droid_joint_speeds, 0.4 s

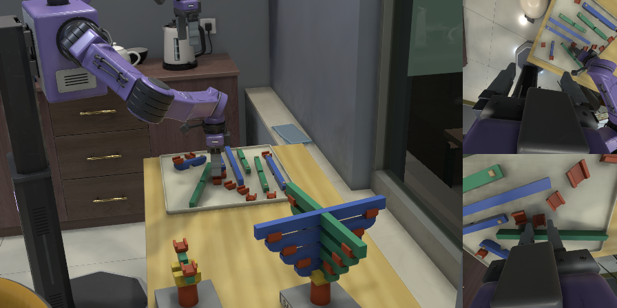R joints 38 69 113 115 -91 -88 92, 396 -297 53, -1 0 -100, -35 -94 0, 29. L joints 131 7 71 90 102 97 -138, 421 -54 402, 0 0 -100, 0 -100 0, 94. Torso joints 806. Base. Camera -189 -1789 772, 36 85 -39, 91 -41 -4

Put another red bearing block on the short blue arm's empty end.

[-0.08, -0.08, -0.02, -0.12, -0.12, 0.10, -0.06, 0.69, 0.00, 0.00, 0.00, 0.00, 0.00, 0.00, 0.00, 0.00, 0.000, 0.000, 0.000, 0.000]
